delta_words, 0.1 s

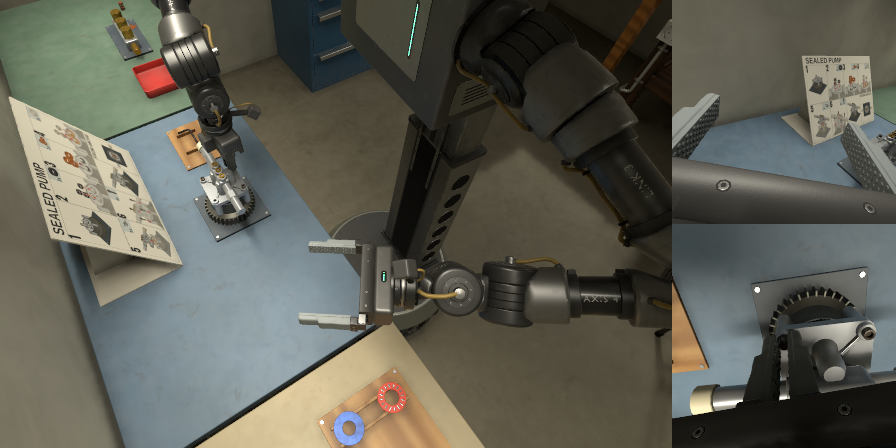R -248 751 648, 0 100 0, 61 0 -79, 9. L -30 564 256, -99 7 8, 8 5 100, 110. Base. Camera 868, 1 84 54, 100 -1 0

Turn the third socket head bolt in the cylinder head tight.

R up 1 open 15 L right 0 B500500500
